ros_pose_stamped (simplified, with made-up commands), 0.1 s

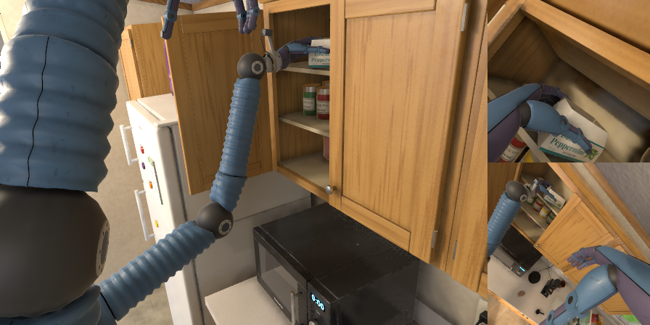R 438 44 1970, 0 0 -100, 100 0 0, 116, tips 15 -27 139, 23 111 142, 6 111 142, -11 111 137. L 923 342 1892, 78 -63 0, -61 -76 -21, 71, tips 15 2 143, 23 -86 142, 6 -83 142, -10 -83 137. Camera 224 -522 1964, 39 85 -36, 89 -44 -9
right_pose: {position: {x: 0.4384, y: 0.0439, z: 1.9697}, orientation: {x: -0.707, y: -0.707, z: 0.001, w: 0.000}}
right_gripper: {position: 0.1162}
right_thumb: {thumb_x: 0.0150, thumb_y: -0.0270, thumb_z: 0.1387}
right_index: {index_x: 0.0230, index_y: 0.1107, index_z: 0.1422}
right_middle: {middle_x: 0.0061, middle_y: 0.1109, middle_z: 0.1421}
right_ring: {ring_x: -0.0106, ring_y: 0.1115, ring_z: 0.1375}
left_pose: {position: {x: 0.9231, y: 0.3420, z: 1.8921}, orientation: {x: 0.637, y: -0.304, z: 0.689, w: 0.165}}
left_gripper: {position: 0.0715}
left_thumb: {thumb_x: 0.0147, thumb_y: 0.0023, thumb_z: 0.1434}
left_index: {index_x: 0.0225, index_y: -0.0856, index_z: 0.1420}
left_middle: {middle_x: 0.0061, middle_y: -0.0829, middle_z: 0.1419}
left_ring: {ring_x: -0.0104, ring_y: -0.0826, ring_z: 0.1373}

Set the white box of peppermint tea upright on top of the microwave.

right_pose: {position: {x: 0.4380, y: 0.0436, z: 1.9699}, orientation: {x: -0.707, y: -0.707, z: 0.001, w: 0.000}}
left_pose: {position: {x: 0.9079, y: 0.3408, z: 1.9065}, orientation: {x: 0.645, y: -0.287, z: 0.693, w: 0.148}}
left_gripper: {position: 0.0539}
left_thumb: {thumb_x: 0.0150, thumb_y: -0.0058, thumb_z: 0.1451}
left_index: {index_x: 0.0222, index_y: -0.0798, index_z: 0.1415}
left_middle: {middle_x: 0.0061, middle_y: -0.0795, middle_z: 0.1413}
left_ring: {ring_x: -0.0102, ring_y: -0.0791, ring_z: 0.1367}
